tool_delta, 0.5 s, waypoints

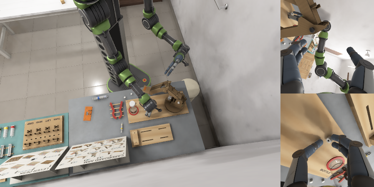R 55 1263 331, -12 97 -23, -41 -25 -87, 21, tips 0 -20 145, 12 19 147, -12 19 146. L 190 964 545, -58 14 -80, 13 -96 -26, 106, tips 0 62 146, 12 -61 147, -12 -61 147. Base. Camera 2096, -1 93 37, 100 1 0

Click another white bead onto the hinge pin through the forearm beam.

R503506486509483536499t500500500i500500500m500499500 L500500500500500500501t500500500i500500500m500500500 B500500500
